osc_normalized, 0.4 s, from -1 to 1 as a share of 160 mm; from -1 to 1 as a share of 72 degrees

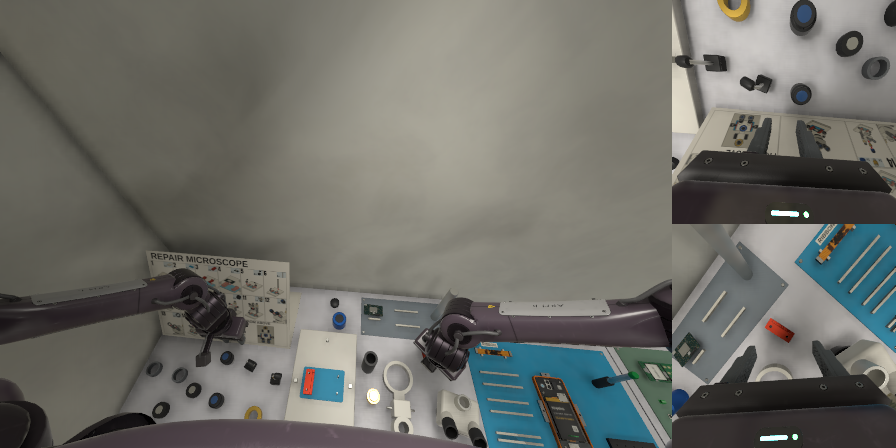R 337 -239 96, 18 -19 -97, -71 -71 0, 80. L 334 324 92, 0 0 -100, 1 100 0, 35. Base. Head 5 48. Camera 134 15 837, 67 6 -74, 9 -100 0

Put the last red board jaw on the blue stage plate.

[0.000, -0.013, -0.004, 0.003, 0.001, 0.000, -0.45, 0.000, -0.010, 0.004, 0.000, 0.000, 0.000, 0.37, -0.001, -0.009, 0.000, 0.000, 0.000]
